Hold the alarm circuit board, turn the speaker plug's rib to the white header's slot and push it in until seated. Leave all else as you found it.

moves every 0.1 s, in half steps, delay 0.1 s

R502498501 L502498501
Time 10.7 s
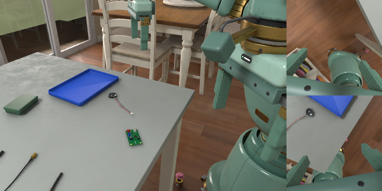C532 R498559420500600501473499596110e523517487 L538558314500600499473500596110e593519270

R500506500e502494501 L500506500
R498524499e500496500 L498524499e501500498
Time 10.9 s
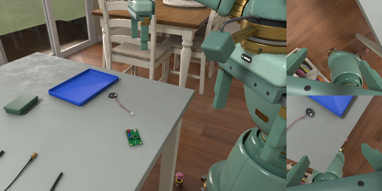C532 R498559420500600501473500596110e523517487 L538558314500600499473500596110e593519270

R498540499501500498500e495508502 L498540499501500498500e503504495
R500544500e495516504 L498542499e502518496
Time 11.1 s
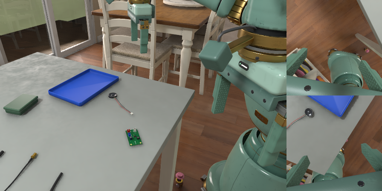C532 R497565420501600501473499596110e522517487 L538563314500600500473500596110e593520270

R502536501e497516505 L502536501e498524495
R504518500499500502500e500506504 L504520500499500502500e505514496
